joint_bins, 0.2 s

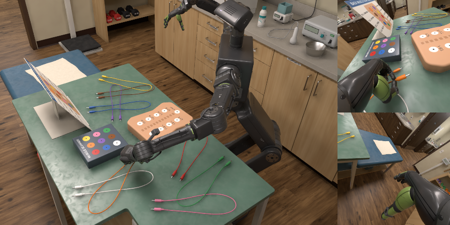R joints 82 90 -52 115 83 -87 33, 400 -428 1110, -1 1 -100, 99 -16 -1, 96, tips 15 -12 123, 21 106 124, 4 106 125, -13 107 122, -28 104 102. L joints -38 97 20 59 147 -71 -58, 392 577 941, -13 -29 -95, -92 40 0, 0, tips 17 -34 107, 19 -49 108, 6 -44 65, -10 -42 57, -22 -41 52. Torso joints 399. Base. Camera 93 1521 1989, 13 -77 -62, -98 -18 1

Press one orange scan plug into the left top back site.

128 128 128 128 128 128 128 255 128 128 128 128 128 128 128 128 128 128 128 128 128 128 128 157 125 130 138 100 112 128 0 128 127 128 128 129 127 128 127 127 128 128 128 128 127 128 128 128 128 128
